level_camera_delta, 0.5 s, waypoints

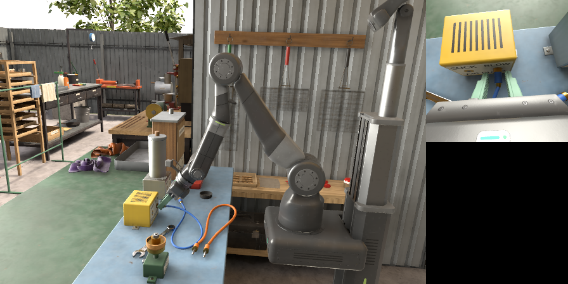R -178 562 1165, -63 77 6, 9 0 100, 32. Base. Camera 618, 1 26 97, 100 -3 0

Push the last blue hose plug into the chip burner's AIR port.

R566436520504534516500 B500500500
